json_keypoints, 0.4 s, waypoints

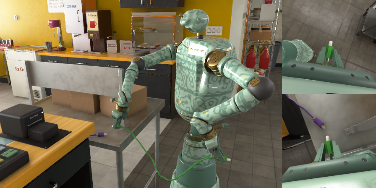R 525 -52 82, 24 -23 -94, -73 -68 -2, 23. L 120 446 91, -46 24 -86, 48 88 -1, 23. Base. Camera 734 1304 750, -25 -91 -33, -96 27 -2
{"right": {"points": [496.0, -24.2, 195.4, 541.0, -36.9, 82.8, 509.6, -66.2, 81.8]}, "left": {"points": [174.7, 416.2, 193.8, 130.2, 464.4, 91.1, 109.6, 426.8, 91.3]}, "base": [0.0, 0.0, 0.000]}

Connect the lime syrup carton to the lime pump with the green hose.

{"right": {"points": [466.0, -18.4, 246.2, 510.6, -30.5, 135.0, 499.0, -47.9, 134.2]}, "left": {"points": [221.7, 378.5, 210.6, 193.3, 433.4, 107.3, 177.1, 421.8, 107.5]}, "base": [0.0, -0.1, 0.000]}
